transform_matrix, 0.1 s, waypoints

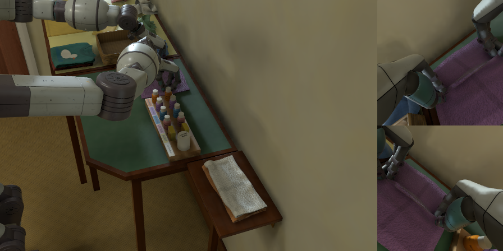R 792 249 24, -6 0 -100, 99 16 -6, 0, tips 21 51 153, 30 71 156, 6 73 153. L 797 438 24, -6 -1 -100, -99 12 5, 0, tips 21 -46 154, 30 -66 156, 5 -66 155. Base. Camera 379 -1128 1134, 26 68 -68, 94 -33 3
right matrix: -0.160 0.985 -0.057 0.792 0.987 0.160 0.003 0.249 0.012 -0.056 -0.998 0.024; gripper: 0.000; thumb: 0.021 0.051 0.153; index: 0.030 0.071 0.156; middle: 0.006 0.073 0.153
left matrix: -0.119 -0.991 -0.056 0.797 -0.993 0.120 -0.008 0.438 0.015 0.055 -0.998 0.024; gripper: 0.000; thumb: 0.021 -0.046 0.154; index: 0.030 -0.066 0.156; middle: 0.005 -0.066 0.155
base: 0.000 0.000 0.000

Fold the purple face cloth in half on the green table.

right matrix: -0.159 0.986 -0.055 0.792 0.987 0.159 -0.001 0.249 0.008 -0.055 -0.998 0.023; thumb: 0.023 0.070 0.146; index: 0.029 0.055 0.150; middle: 0.006 0.072 0.152
left matrix: -0.119 -0.991 -0.059 0.797 -0.993 0.120 -0.008 0.438 0.015 0.057 -0.998 0.022; thumb: 0.023 -0.067 0.147; index: 0.029 -0.049 0.150; middle: 0.007 -0.060 0.152
